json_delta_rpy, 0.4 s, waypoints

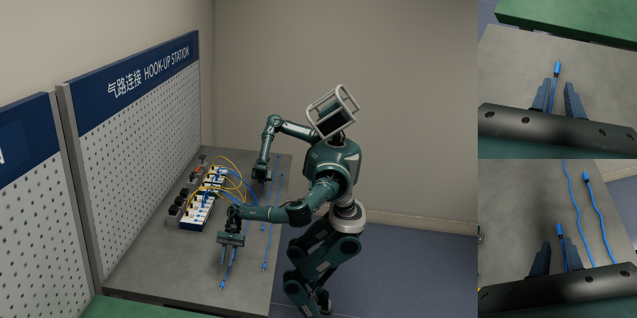R 386 -169 63, 2 -72 -70, -100 -2 0, 24. L 431 550 65, 2 70 -71, 100 -5 -2, 24. Base. Camera 182 1665 1101, 17 -88 -44, -98 -20 3

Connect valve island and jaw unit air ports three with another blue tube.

{"right": {"position": {"x": -2.5, "y": -45.0, "z": -43.3}, "rotation": {"roll": -0.6, "pitch": 0.3, "yaw": 0.5}}, "left": {"position": {"x": 2.3, "y": 51.1, "z": -44.5}, "rotation": {"roll": 0.6, "pitch": 0.3, "yaw": -0.5}}, "base": {"forward": 0.0, "left": -0.1, "turn_left": 0.0}}
